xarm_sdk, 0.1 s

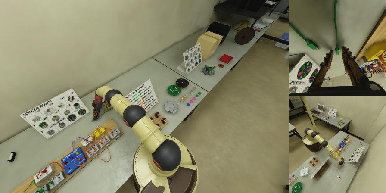R 766 140 37, -15 58 -80, -99 -3 17, 31. Base. Camera 38 140 1075, 43 -42 -80, -69 -72 1
arm.set_servo_cartesian([765.7, 140.5, 37.3, 168.1, 35.5, -95.1])
arm.set_gripper_position(201)
base.move(0.0, 0.0, 0.0)

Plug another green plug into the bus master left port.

arm.set_servo_cartesian([765.1, 143.2, 32.1, 168.4, 35.1, -94.4])
base.move(0.0, -0.1, 0.0)
